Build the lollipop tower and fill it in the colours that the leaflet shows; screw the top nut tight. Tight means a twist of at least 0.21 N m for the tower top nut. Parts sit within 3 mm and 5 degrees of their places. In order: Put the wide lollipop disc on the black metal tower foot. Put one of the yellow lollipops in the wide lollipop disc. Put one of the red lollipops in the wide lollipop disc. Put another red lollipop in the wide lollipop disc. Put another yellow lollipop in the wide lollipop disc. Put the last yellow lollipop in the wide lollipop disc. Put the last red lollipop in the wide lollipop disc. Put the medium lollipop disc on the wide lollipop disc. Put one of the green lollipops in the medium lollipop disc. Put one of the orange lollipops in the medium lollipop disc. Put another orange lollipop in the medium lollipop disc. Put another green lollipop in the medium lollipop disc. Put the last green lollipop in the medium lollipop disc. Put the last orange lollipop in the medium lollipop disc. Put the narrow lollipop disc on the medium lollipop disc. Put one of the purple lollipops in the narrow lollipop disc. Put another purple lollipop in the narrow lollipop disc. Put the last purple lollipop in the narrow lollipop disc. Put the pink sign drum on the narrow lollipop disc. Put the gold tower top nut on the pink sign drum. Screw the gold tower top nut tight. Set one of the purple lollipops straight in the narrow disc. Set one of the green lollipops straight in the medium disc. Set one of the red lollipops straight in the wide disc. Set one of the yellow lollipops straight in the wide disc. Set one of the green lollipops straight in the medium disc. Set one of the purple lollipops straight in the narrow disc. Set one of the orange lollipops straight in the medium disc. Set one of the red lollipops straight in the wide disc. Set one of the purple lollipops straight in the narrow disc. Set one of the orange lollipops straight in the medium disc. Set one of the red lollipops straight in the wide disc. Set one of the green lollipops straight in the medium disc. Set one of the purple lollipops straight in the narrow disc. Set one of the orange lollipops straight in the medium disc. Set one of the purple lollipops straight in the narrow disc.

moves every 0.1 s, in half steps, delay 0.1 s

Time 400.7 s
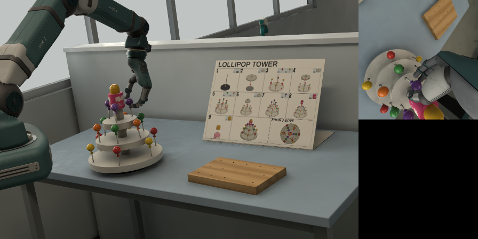C515 R448596692442579519552554434032t515523624i521570625m504571625e418508627

R528462492500504500500
R533452492503502500500
R525456498508492499500
R508468509515478497500
R490482521522464495500
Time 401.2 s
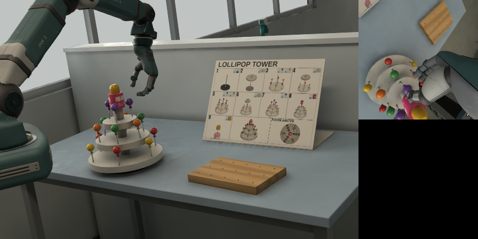C515 R454585691442579521554556437032t515523624i521571625m504571625e420506624

R478490529526452494500
R475490532526448491500
R477490530526448488500
R475492526525448487500
R473492522524448484500
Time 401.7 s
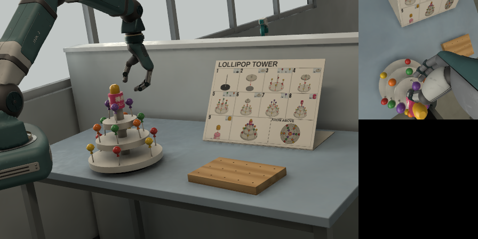C515 R449582699441580512578560482032t515523624i521571625m504571625e414499621

R473492516524448484500
R471490509521448481500
R469490505523450480500
R466490500521450479500
R464490493520450477500
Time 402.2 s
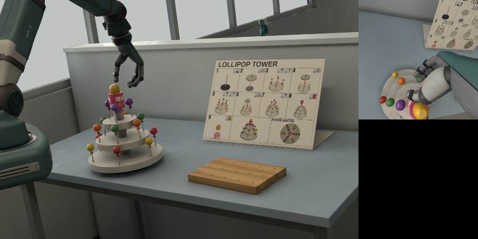C515 R441581702452588503583545534032t515523624i521571625m504571625e407492614

R464490487519450474500
R462490483518452473500
R460490479518452470500
R463492479516454469500
R464494480515458471500
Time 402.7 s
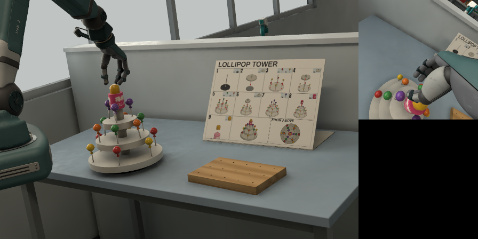C515 R432578698476597501565515574032t515523624i521571625m504571625e399483603

R471502485511468478500
R479514490507480485500
R490532497502490494500
R496544499
R500550500500500500500
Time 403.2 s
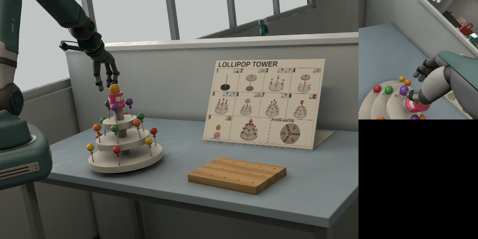C515 R428582695491599504549501587032t515523624i521571625m504571625e395480598

R500550500
R500546500
R500540500
R500526500
R501510498
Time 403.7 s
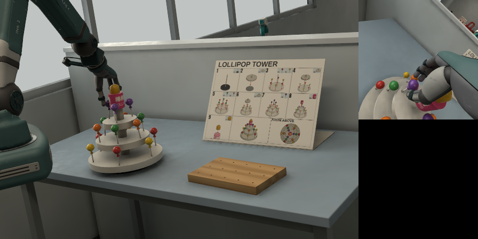C515 R428595695491599504549501587032t515523624i521571625m504571625e398483604

R500502497
hold
Ri500499500
Rt500503500i500495500m500496500
hold
Ri500495500m500496500
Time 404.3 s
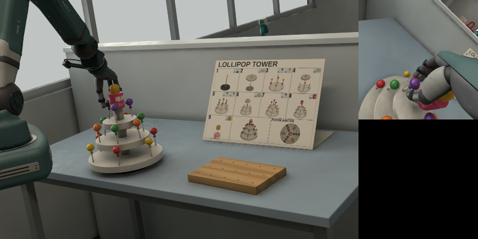C515 R428595695491599504549501587031t515524624i521570625m504570625e398484605

Rt500503500m500496500
Rt500502501
Rt500502500
Rt501500500i500498500m500500501
Rt500501499m500499500
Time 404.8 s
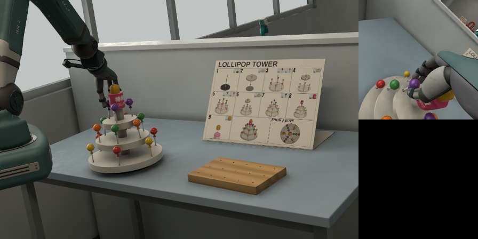C515 R428595695491599505549501587022t515527624i521565625m504564625e398484605

R499498502t500501500i500497500
R497498500
R493498499500498500500
R490498497t501503500
R491498498500498500500i500498499m500499500
